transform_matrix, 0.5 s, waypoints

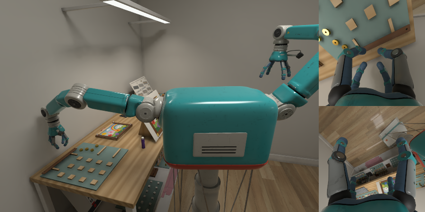R 279 -395 465, 0 0 -100, 0 100 0, 126, tips 0 -73 123, 72 0 123, 0 72 123, -72 0 123. L 145 831 118, -1 -1 -100, -100 -6 1, 39, tips 0 26 123, 27 0 123, 0 -26 123, -26 0 123. Base. Camera -673 179 654, 93 6 -35, 5 -100 -4
right matrix: -1.000 0.000 -0.001 0.279 0.000 1.000 0.003 -0.395 0.001 0.003 -1.000 0.465; gripper: 0.126; thumb: 0.000 -0.073 0.123; index: 0.072 0.000 0.123; middle: 0.000 0.072 0.123; ring: -0.072 0.000 0.123
left matrix: 0.059 -0.998 -0.005 0.145 -0.998 -0.059 -0.008 0.831 0.007 0.006 -1.000 0.118; gripper: 0.039; thumb: 0.000 0.026 0.123; index: 0.027 0.000 0.123; middle: 0.000 -0.026 0.123; ring: -0.026 0.000 0.123
base: 0.000 0.000 0.000

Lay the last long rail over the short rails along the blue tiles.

right matrix: -1.000 0.000 -0.001 0.279 0.000 1.000 0.002 -0.395 0.001 0.002 -1.000 0.465
left matrix: 0.496 -0.868 -0.004 0.138 -0.868 -0.496 -0.004 0.856 0.001 0.006 -1.000 0.087; middle: 0.000 -0.027 0.124; ring: -0.027 0.000 0.123
